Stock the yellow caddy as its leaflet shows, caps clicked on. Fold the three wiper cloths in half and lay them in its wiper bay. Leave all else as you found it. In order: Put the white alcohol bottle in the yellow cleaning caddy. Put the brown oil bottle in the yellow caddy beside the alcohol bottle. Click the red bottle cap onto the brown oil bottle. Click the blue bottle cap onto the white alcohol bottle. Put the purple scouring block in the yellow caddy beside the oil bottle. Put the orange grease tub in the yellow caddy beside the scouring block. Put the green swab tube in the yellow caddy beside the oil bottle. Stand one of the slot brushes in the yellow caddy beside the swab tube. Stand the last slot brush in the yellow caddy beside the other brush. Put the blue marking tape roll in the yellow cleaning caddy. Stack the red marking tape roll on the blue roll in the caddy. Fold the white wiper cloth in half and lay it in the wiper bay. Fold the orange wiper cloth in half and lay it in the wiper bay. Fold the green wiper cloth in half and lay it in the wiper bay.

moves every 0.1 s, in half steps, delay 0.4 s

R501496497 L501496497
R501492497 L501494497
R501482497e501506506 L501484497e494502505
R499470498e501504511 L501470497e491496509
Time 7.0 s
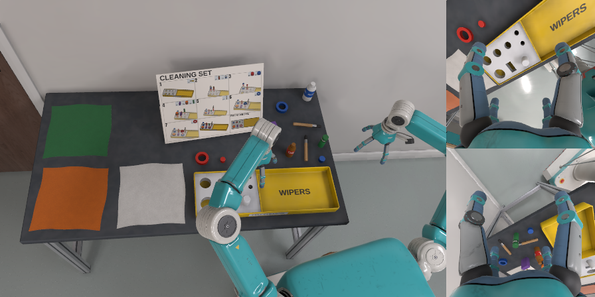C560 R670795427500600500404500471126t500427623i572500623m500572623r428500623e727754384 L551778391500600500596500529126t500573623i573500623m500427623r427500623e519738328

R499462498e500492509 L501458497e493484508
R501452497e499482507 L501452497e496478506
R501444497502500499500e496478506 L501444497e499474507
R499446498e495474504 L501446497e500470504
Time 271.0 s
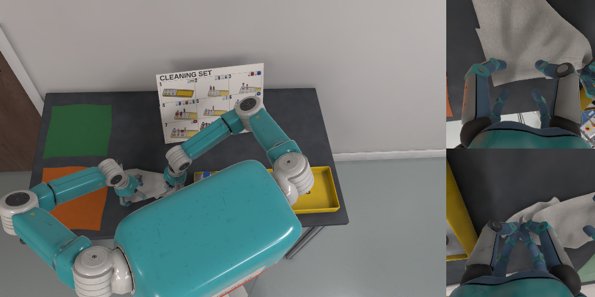C560 R481833397486599499424490564000t500491620i505500618m500504617r493500619e549758430 L446832385523597507545483588065t500539623i539500623m500461623r461500623e386750336

L501504497
L501504497500500500500i501500500
hold
Li502500501
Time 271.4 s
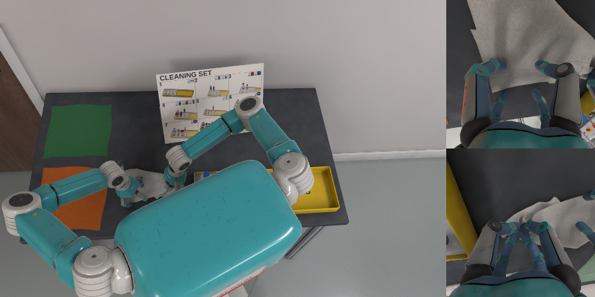C560 R481833397486599499424490564000t500491620i505500618m500504617r493500619e549758430 L446836385523597507545483588065t500539623i538500623m500461623r461500623e387753336

Lt500498500i500500501m500502500r502500500
Lt500495500i494500500m500508499r508500499
L499502494t500488498i484500497m500517496r517500496
Lt500481495i474500492m500526491r527500491
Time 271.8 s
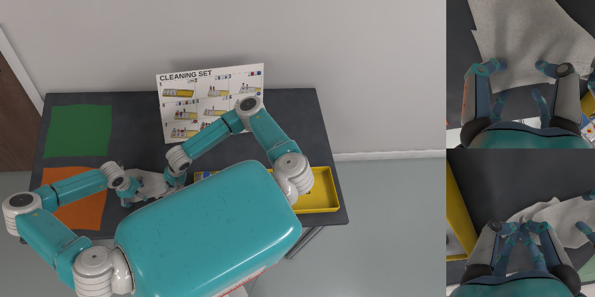C560 R481833397486599499424490564000t500491620i505500618m500504617r493500619e549758430 L446836385523597507545483587065t500539623i537500622m500461623r461500623e388753336

L501502493t500482494i475500491m500524491r524500490
L499498494t500506502i509500503m500491503r490500503
L497498495t500510505i515500507m500484507r484500507
L497498495t500510504i517500507m500483507
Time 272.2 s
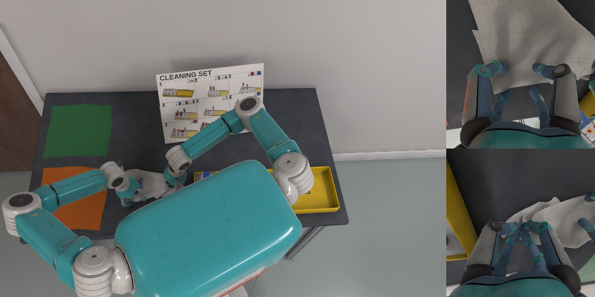C560 R481833397486599499424490564000t500491620i505500618m500504617r493500619e549758430 L446837384523597507545483587045t500531622i528500621m500472621r473500621e387753336

L499498494t500501501i505500502m500495502r495500502
L497500495i505500502m500499501
L497502493t500497500i501500501m500502500r502500500
L497502493t500494499i494500499m500508498r509500498
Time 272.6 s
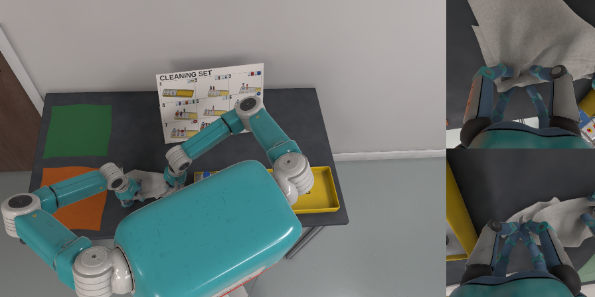C560 R481833397486599499424490564000t500491620i505500618m500504617r493500619e549758430 L446837384523597507545483587043t500529623i525500621m500473622r473500622e387753335

L497502493t500488496i484500495m500517494r518500494
L498500492t500482492i476500489m500525488r526500488
L499498494t500483492i477500488m500523488r523500488
Lt500508504i512500505m500488506r488500505
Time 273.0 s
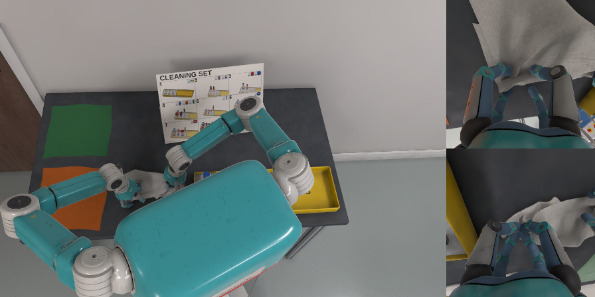C560 R481833397486599499424490564000t500491620i505500618m500504617r493500619e549758430 L445837383523597507545483587042t500528623i526500622m500472623r472500623e386753334

L499498498t500515507i519500508m500482509r480500509
Lt500514506i520500507m500480508r479500508
Lt500505502i509500503m500492502r492500503
Lt500499500i508500502r499500500
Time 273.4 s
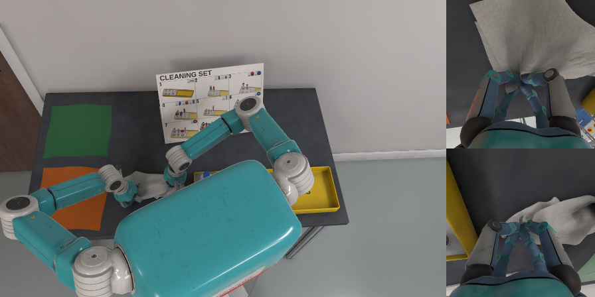C560 R481833397486599499424490564000t500491620i505500618m500504617r493500619e549758430 L445837382523597507545483588008t500512617i510500616m500490616r493500615e386753333

Li507500502
Lt500498499i504500501m500499500r502500499
L498502496t500495498i496500499m500506498r507500498
Lt500490496i489500496m500514495r514500495
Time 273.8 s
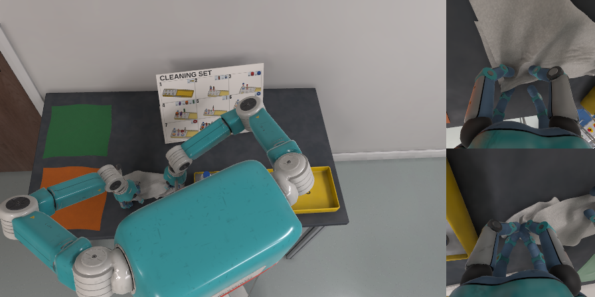C560 R481833397486599499424490564000t500491620i505500618m500504617r493500619e549758430 L445837382523597507545483587038t500526624i523500622m500476623r473500624e386753333

L497502495t500485493i480500491m500522490r522500490
L497502495t500486493i481500490m500520489r520500489
Lt500505504i506500505m500494505r494500505
L498498496t500505504i502500503m500498503r496500504
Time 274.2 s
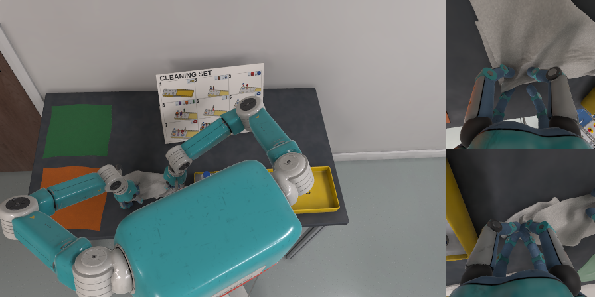C560 R481833397486599499424490564000t500491620i505500618m500504617r493500619e549758430 L445837382523597507545483587031t500522622i521500621m500478622r478500622e386753333

L498498496t500495498i489500495m500511495r508500496
L497500495t500482489i476500484m500525483r524500483
L497500495r522500485
L498498496t500487492i479500486r518500488
